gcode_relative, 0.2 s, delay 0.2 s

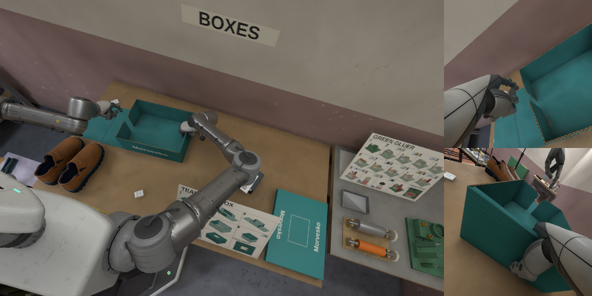R 618 -134 51, 0 0 -100, -2 100 0, 5, tips 16 36 134, 25 56 136, 7 57 134, -12 57 132. L 536 207 191, -8 1 -100, -98 -16 8, 0, tips 27 -86 102, 31 -119 131, 5 -44 70, -11 -41 63. Base. Camera 92 -371 1062, 46 3 -89, 24 -97 9

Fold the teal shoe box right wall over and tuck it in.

T1 G91 G1 X1.8 Y-10.0 Z-1.3 A-0.1 B0.0 C0.0 S0.0
T2 G91 G1 X1.2 Y3.7 Z-1.7 A-0.3 B0.0 C0.0 S0.0
M100 (base) 0.7 18.1 -0.2
